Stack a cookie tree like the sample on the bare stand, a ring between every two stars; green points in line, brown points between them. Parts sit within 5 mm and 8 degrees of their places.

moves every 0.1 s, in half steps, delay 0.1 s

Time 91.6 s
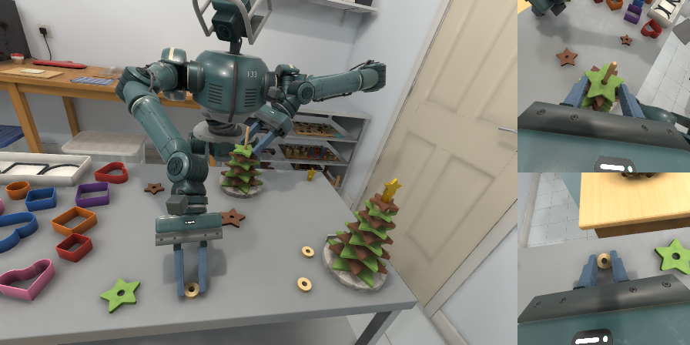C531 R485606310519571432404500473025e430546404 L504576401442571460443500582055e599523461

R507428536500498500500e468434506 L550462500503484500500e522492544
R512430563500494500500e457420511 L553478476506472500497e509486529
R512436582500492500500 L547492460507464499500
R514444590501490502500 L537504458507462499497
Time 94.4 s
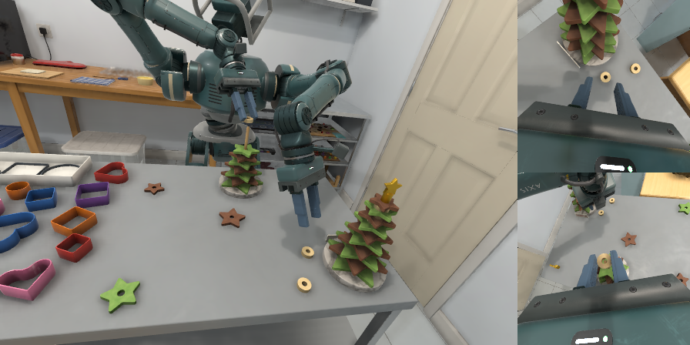C531 R501554399540571442418500443025e407495429 L543589345535588468435498424040e556527429

L512538474502486499500
L507528489500494500500
L503518497
L502512499
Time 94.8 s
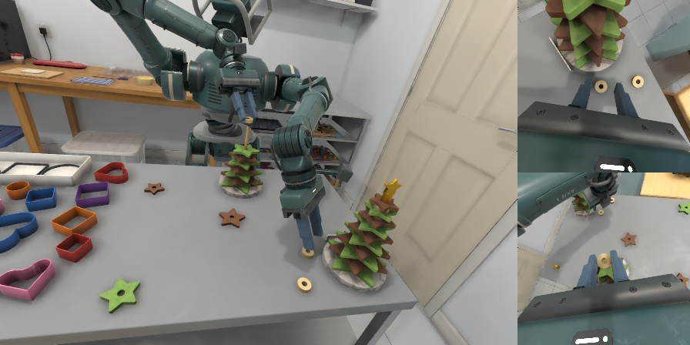C531 R501554399540571442418500443025e407495429 L545597340539588475445501417040e546538425

hold
hold
hold
R503506497
R506510495
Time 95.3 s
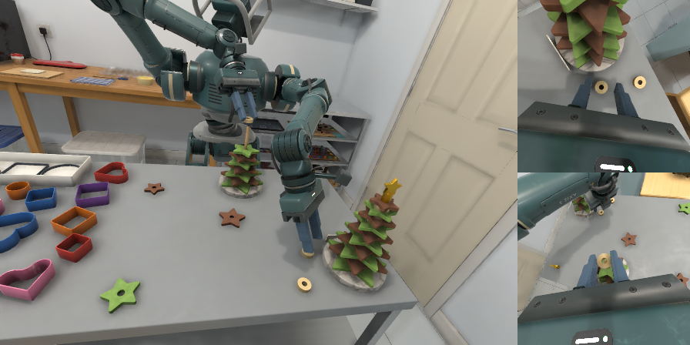C531 R501554399540571442418500443025e407495429 L545599340539588474445500417040e546538425

R505514496
R502516499
R500520500
R500526500
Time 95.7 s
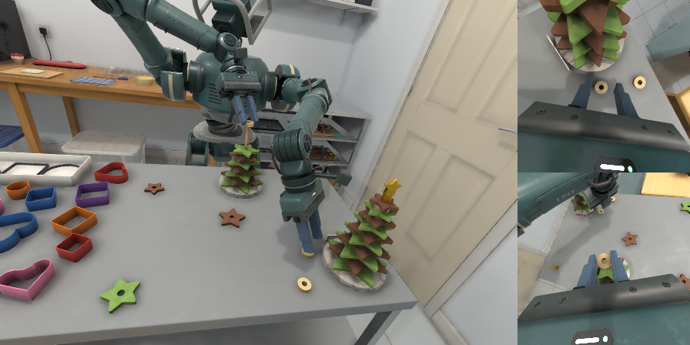C531 R502557399540571442418500443025e408496428 L545599340539588474445500417040e546538425

R500536500
R500546500
R500554500e516516481
R500554500e516516481
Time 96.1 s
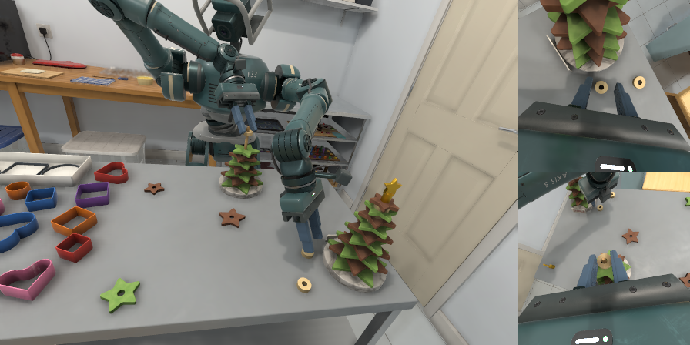C531 R502564399540571442418500443025e410499425 L545598340539588474445500417040e546538425

R498542501e511514485
R498528501500500500510e507512489
R500514500e503506495
Re500502497
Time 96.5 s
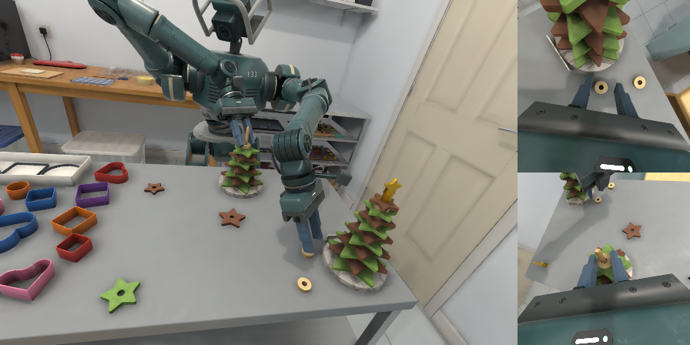C531 R502573399540571442418500443025e413502422 L545599340539588474445500417040e546538425

R500500500
hold
hold
R490482513
R481460524500498500521
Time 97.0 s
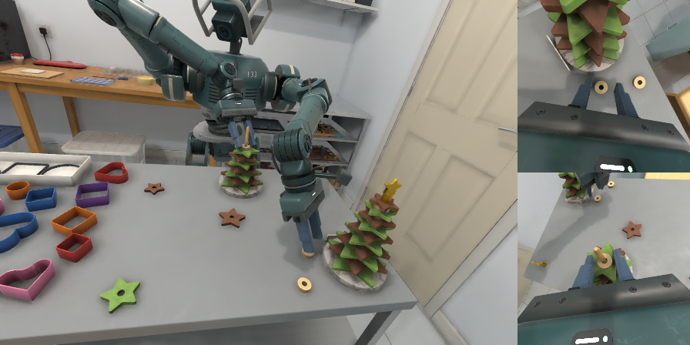C531 R502574399540571442418500443035e413502421 L545598340539588474445500417040e546538425

R488440513500492500500e461476531
R502432487500486500500e461484525
R524440451500480500500e475502505
R539460425500474500500e490522482
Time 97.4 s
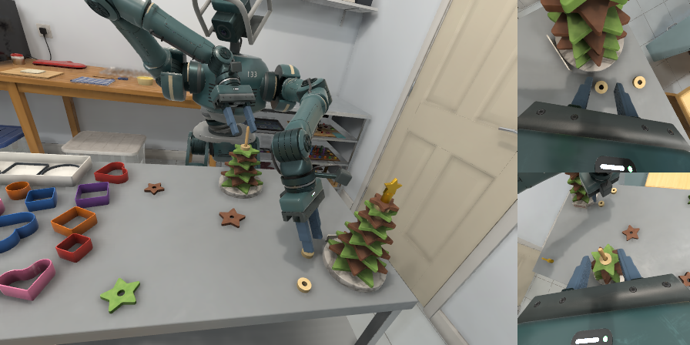C531 R500563400543571444421500439053e406499426 L545598340539588474445500417040e546538425

R540488408500470500500e503538466
R532514405500470500500e505550459
R516542410499472498500e498564457
R501566421499472498500e491574458
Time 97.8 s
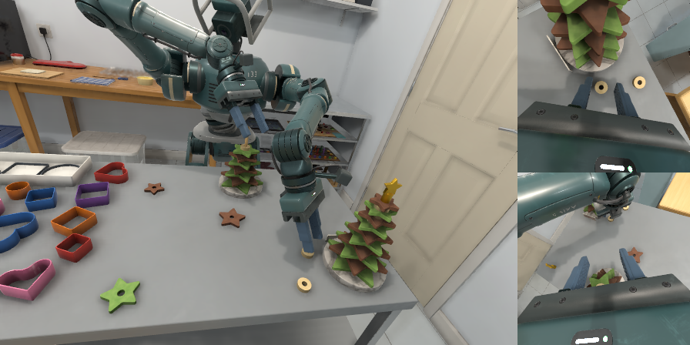C531 R507559383553571454434500424056e406505421 L545598340539588474445500417040e546538425

R487584432499472498500e483580462
R482590442499470498500e480584467
R481594450498470501500
R479594454498472501500
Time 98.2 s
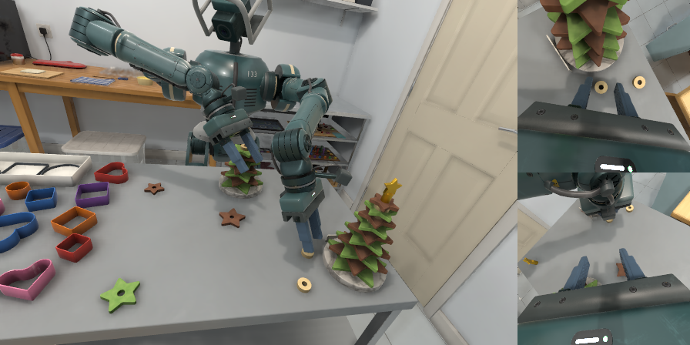C531 R506575369562571466451501413056e403522413 L545598340539588474445500417040e546538425

R484586466497480500500
R491570477499488498500
R497548490
R500532497
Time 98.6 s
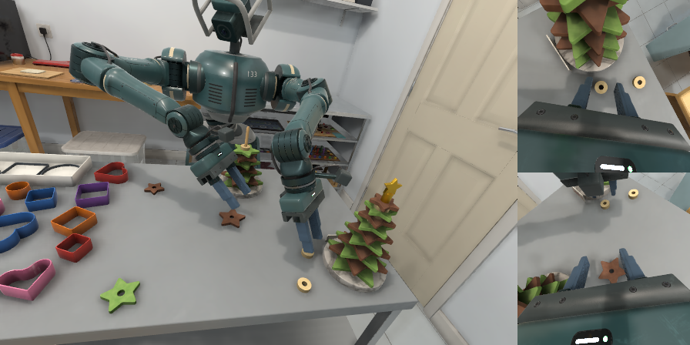C531 R502593361567570475465500406056e401538409 L545598340539588474445500417040e546538425

R500518500
R500510500
hold
hold
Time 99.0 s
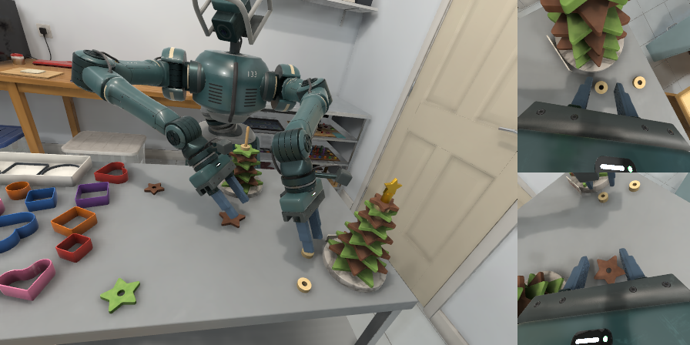C531 R502598361567570476466500406056e402541408 L545598340539588474445500417040e546538425

hold
R499514498498498501500
R496530498
R496536498
R499528498500500500497
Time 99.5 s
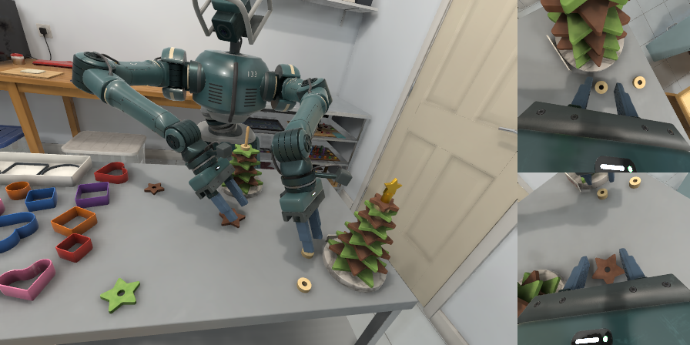C531 R502601361566571476467499406056e402543408 L545598340539588474445500417040e546538425

R500518500
R500510500500500500497
hold
R500500500500500500497
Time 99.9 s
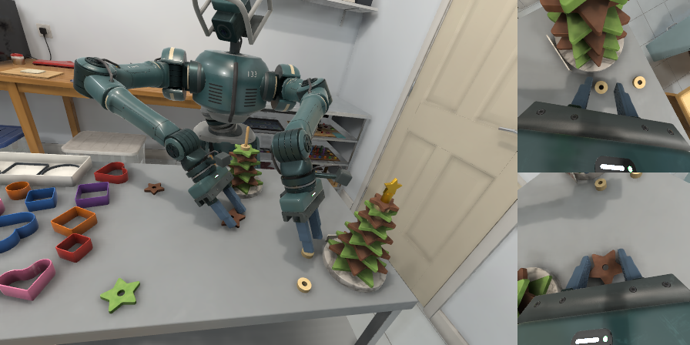C531 R502605360567571476467500406050e402545408 L545598340539588474445500417040e546538425

R500500500
R500500500500500500497
hold
R500500500500500500497
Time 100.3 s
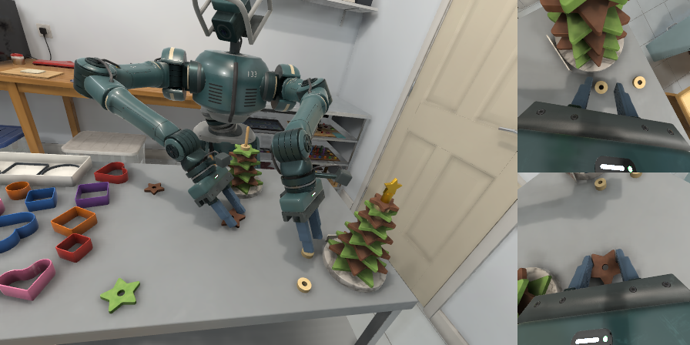C531 R502606360567571476467500406044e402545408 L545598340539588474445500417040e546538425

hold
R500500500500500500497
hold
R500496500
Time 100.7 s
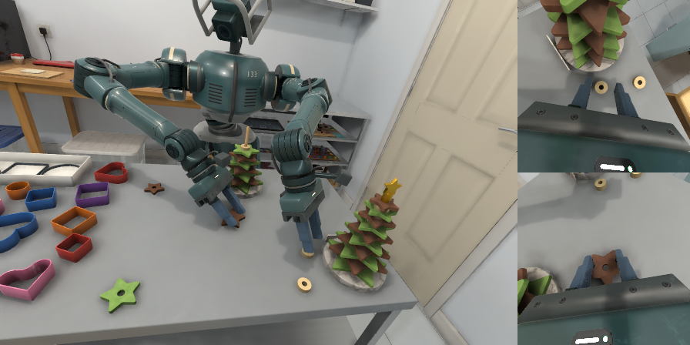C531 R502605360567571476467500406041e402545408 L545598340539588474445500417040e546538425

R500476500
R501450504
R500424518500494500500
R502410533500488500500e483454511
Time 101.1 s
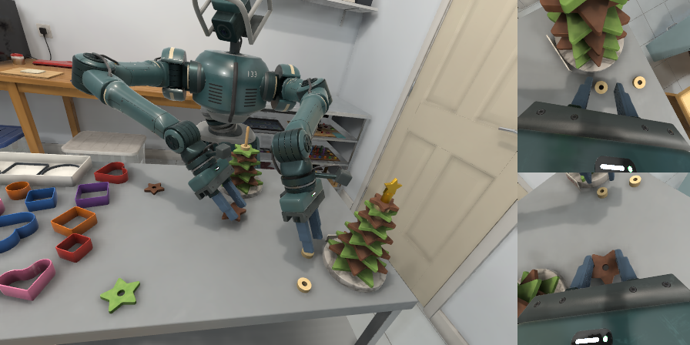C531 R502599361567571476467500406041e402543408 L545599340539588474445500417040e546538425

R502406543500486500500e482456513
R503406550501484502500e485460513
R504408554503484500500
R504410554500484500500
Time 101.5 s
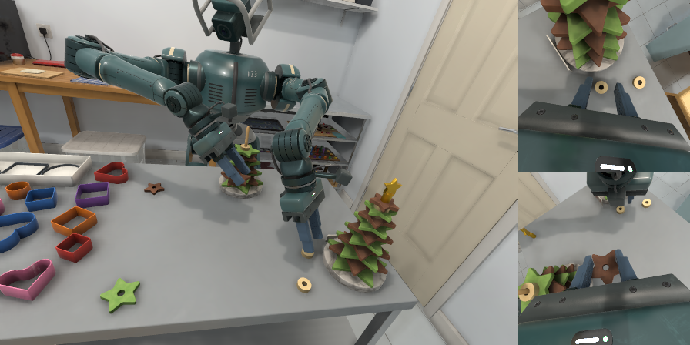C531 R502579370569571484477500403041e398534411 L545599340539588474445500417040e546538425

R504412557500482500500
R504414560500482500500
R505420567500484500500
R506430571500484500500
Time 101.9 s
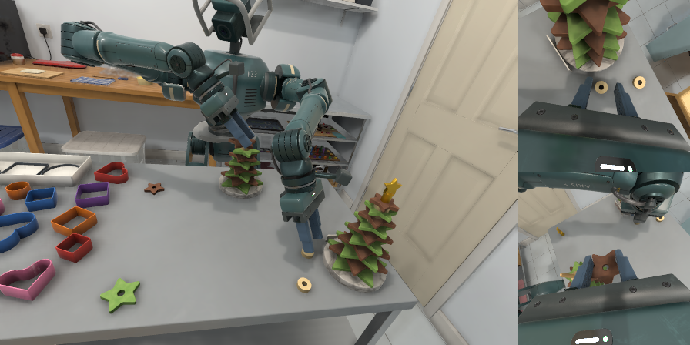C531 R503560382570571492489499401041e395527413 L545599340539588474445500417040e546538425

R505456574500486500500e493474514
R505482567502490499500e492480512
R506500550
R505508530
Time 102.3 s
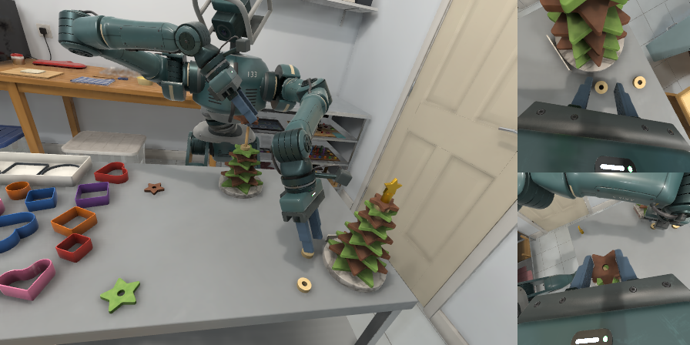C531 R504552397571571498497500400041e394522416 L545598340539588474445500417040e546538425

R503512513500498500500
R501510504
hold
R500504500
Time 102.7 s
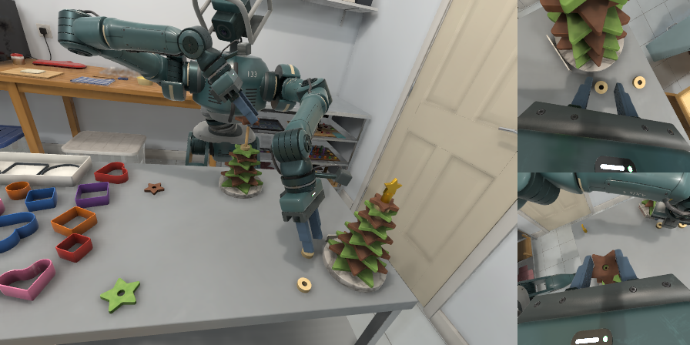C531 R505554400571571499498500400041e393522417 L545598340539588474445500417040e546538425

hold
hold
hold
R503506500 L500516500
R504510502 L501530502
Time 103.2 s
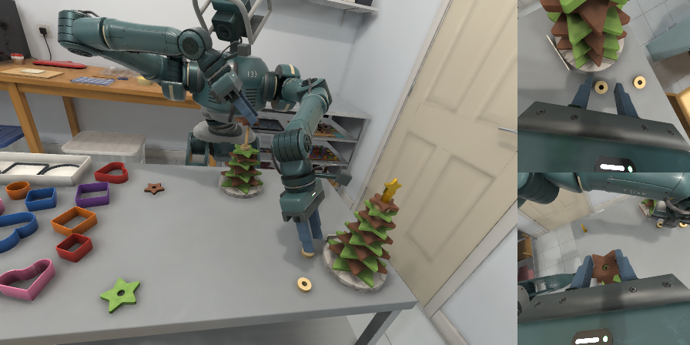C531 R505555400571571499498500400041e393522416 L545599340539588474445500417040e546538425

R504514502 L501534502
R501516502 L501528502500500500497
R500520500 L500518500
R499526498 L500512500500500500497
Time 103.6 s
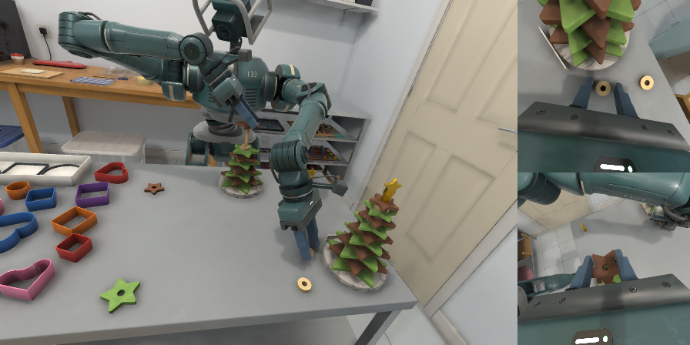C531 R505558400571571499498500400041e394523416 L546605340539588474445500417037e546541424

R499532498 L500504500500500500497
R500538500 L500502500500500500497
R500542500 L500500500500500500497
R500544500 L500500500500500500497
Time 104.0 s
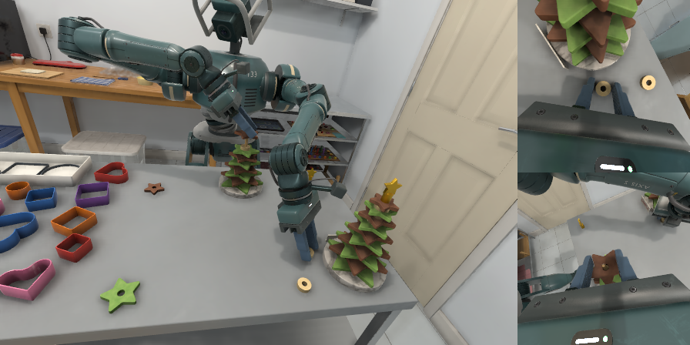C531 R505565400571571499498500400041e393525415 L546606340539588474445500417031e546542424

R500536500 L500500500500500500497
R500526500500500500510 L500500500500500500497
L500500500500500500497
R500506500 L500500500500500500497
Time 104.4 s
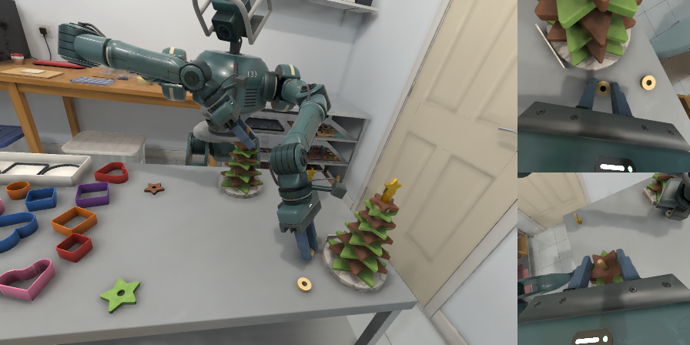C531 R505572400571571499498500400050e393528414 L546606340539588474445500417026e546542424

R500500500
L500500500500500500497
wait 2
R482482500 L497472503
R461464497500502500500 L492444509500504500500
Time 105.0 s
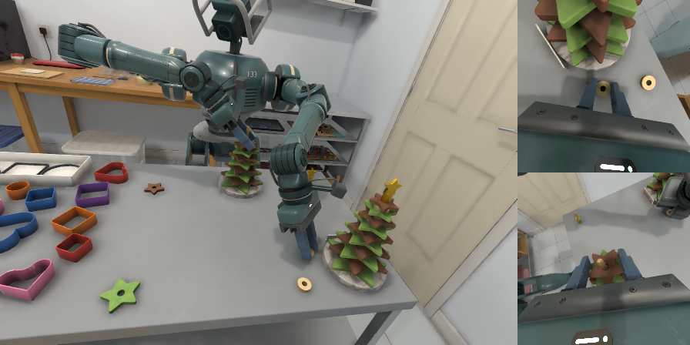C531 R505572400571571499498500400051e393528414 L546606340539588474445500417026e546542424

R439452484500506500500 L481426527499514498500
R427452467501512502500e445492537 L467428544500526500500e552412530
R423460447500520500500e446494538 L462434554500536500500
R424472433500526500500 L460442555500538500500
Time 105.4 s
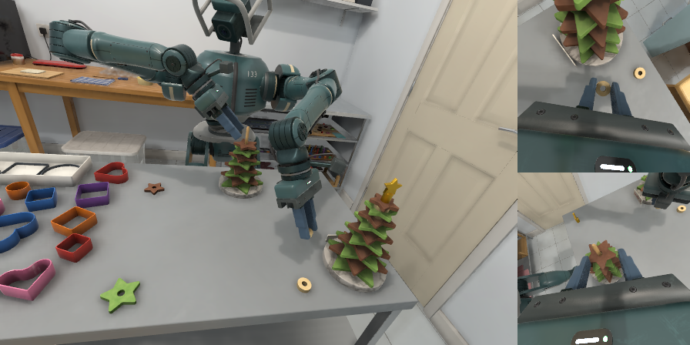C531 R494563397571571496494500400051e384528420 L542593345537588470437500422026e553529428

R431488419500528500500 L459448556500540500500
R439500413501528502500 L457450555501540502500
R448512408501530502500 L457452558503540500500
R455520404498530501500 L457452558502538499500
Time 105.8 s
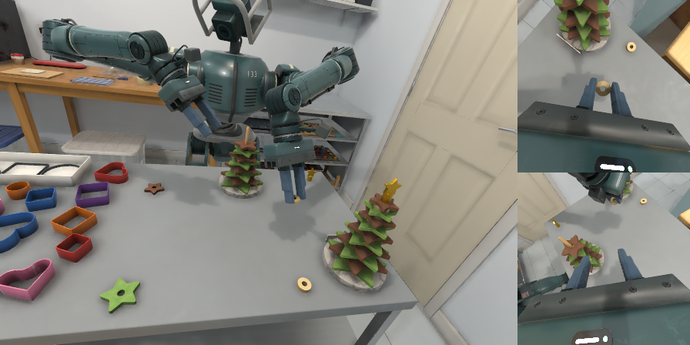C531 R479560381569571482475500403051e376529425 L533581357527588461418500443026e563516436

R462528403498530501500e511502491 L457452558500538500500
R468532401500528500500e517502486 L456450556500540500500
R474534401499528498500 L459452556501540502500
R478540403500530500500 L459452556500538500500
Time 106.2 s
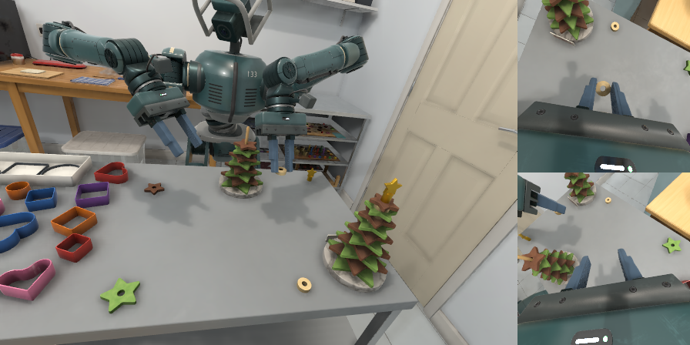C531 R471565361563571468455500411051e378530423 L524571369515588455405500469026e570508443

R481542403500530500500 L457452558500538500500
R482540402498530501500 L457454558502540499500
R482542402498530501500 L457454560502540499500
R482542402499530498500 L457456560500538500500
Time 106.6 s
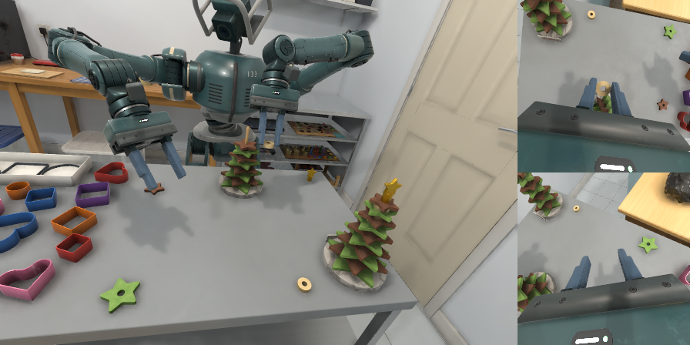C531 R466574340555571456437500422051e384532418 L515561381502588452400500497026e575505449

R482544402499530498500 L454464563501534502500e508484522
R482546405500530500500 L455476562501530502500
R485548408498528501500 L465492548500520500500
R484554414498524501500 L479504531
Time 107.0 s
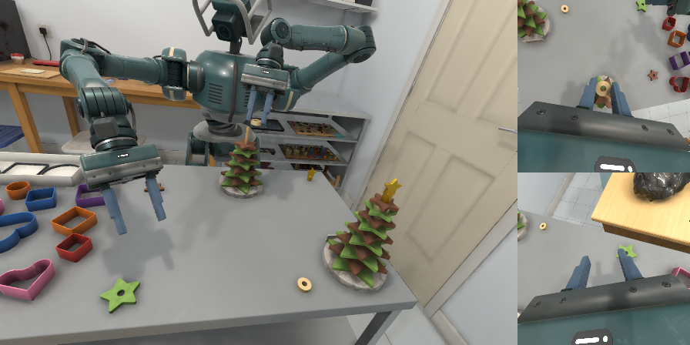C531 R462583320544571445422500437051e396537411 L505553394489588454403500522026e577502454

R488556431499516498500 L487512516
R492554454499510498500 L495510507503500500500
R496540477 L498508501
R501526492 L500504500
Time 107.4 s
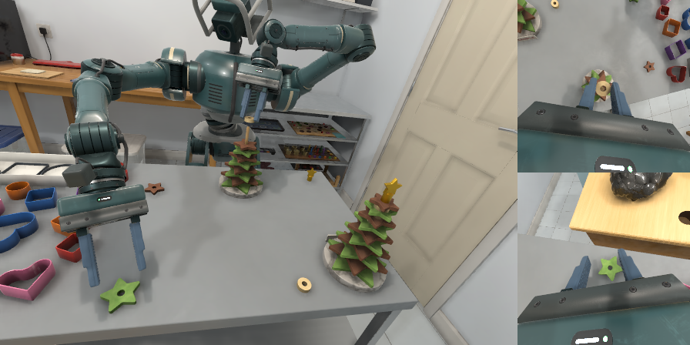C531 R459594305537571440415500448051e408546406 L502555398488588454403500526026e577501454

R502514499
R501510502 L500502500
R500506500
hold
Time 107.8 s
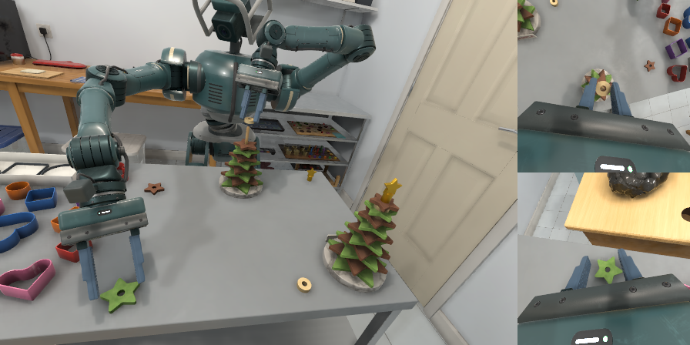C531 R459598304537571439415500448051e410548406 L502555398488588455403500526026e577501454

hold
hold
R501514502 L498504501
R500530500500502500500 L500508503
R500536500 L500514503
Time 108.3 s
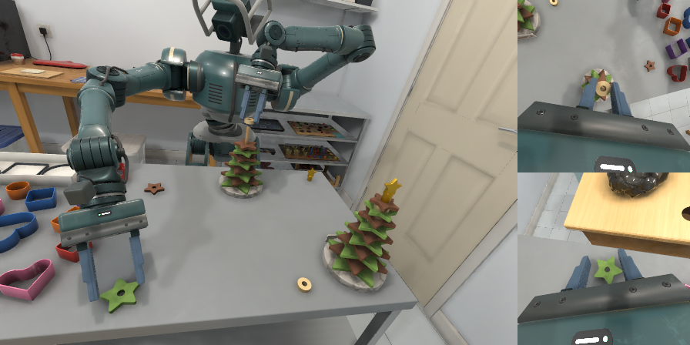C531 R459599304537571439415500448051e410549406 L502556398488588455403500526026e577501454

R499528498500500500497 L500516500
R500518500 L500520500
R500510500500500500497 L500528500
L500544500
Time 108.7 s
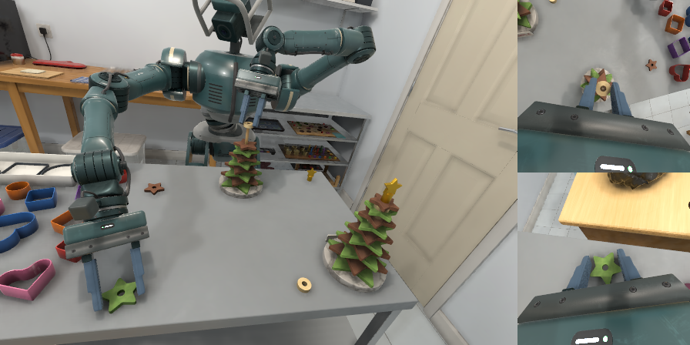C531 R459605304536571439414500448048e411552406 L502559398488588455403500526026e577502453

R500502500500500500497 L500558500
L500548500
R500500500500500500497 L500530500498500501510
L500512500
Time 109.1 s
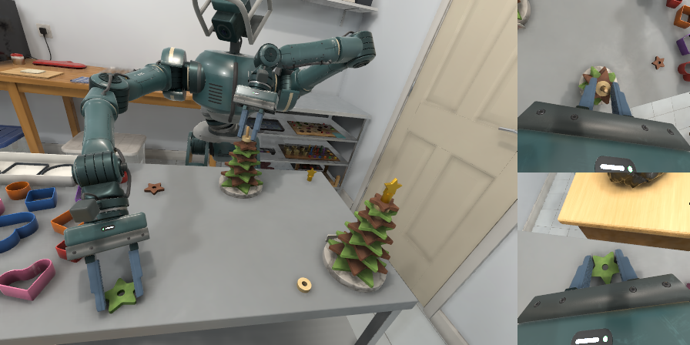C531 R459606304536571439414500449041e411553405 L502569398488588455403500526026e577505450

R500500500500500500497
Le497494503
R500500500500500500497 L500500500
hold
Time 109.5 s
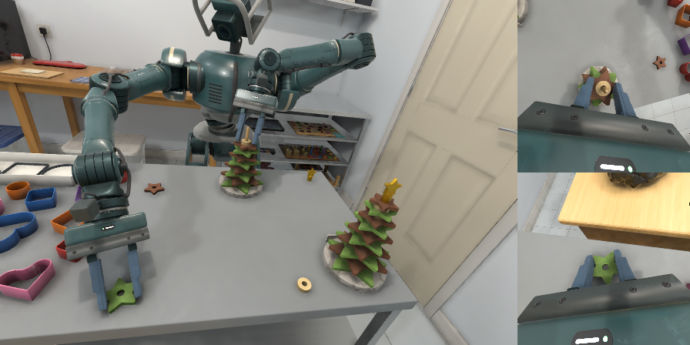C531 R459606304536571439414500449037e411553406 L502571398488588454403500526036e577506450

L500500500
hold
hold
R501474504 L503476510
R502448512 L504454517500500500504
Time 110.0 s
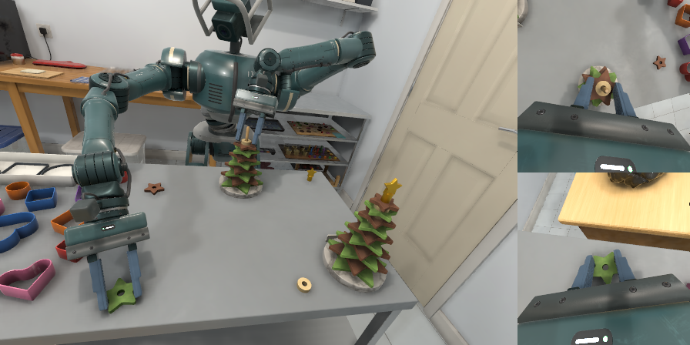C531 R459605304536571439414500449036e411553405 L502570399488588454403500526036e577505450

R504428539500498500500e452434515 L497448500497498500500
R507432567500494500500 L487460466496494498500
R509440587500490500500 L477484430493488498500
R512448597502488499500 L473508410489484499500
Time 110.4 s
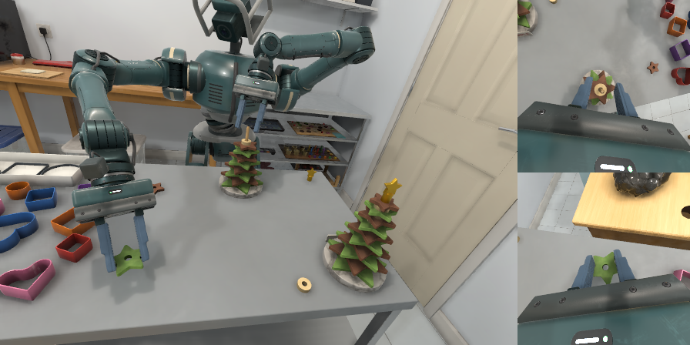C531 R460592314538570440416500446036e402541408 L501561396489587452403501523040e576502452

R515452600503488500500 L481526398486482502500e442510457
R515452600501488502500 L495532396484482500500
R519454599501488502500 L514534396484482500500
R528454597500488500500 L528536400484480500500
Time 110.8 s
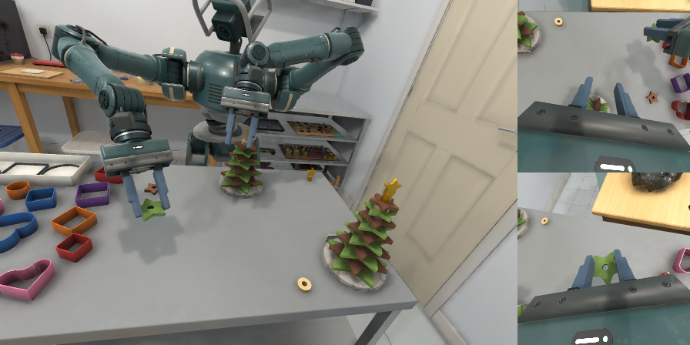C531 R463581335542571443420500440036e389530416 L498566375496582443401503510040e565504444

R536454595500486500500e475466529 L543536406484480500500
R542452593500486500500e485464526 L552534411484482500500
R548452590503488500500 L561534414484482500500
R554452585503488500500 L565534416484480500500e496532480
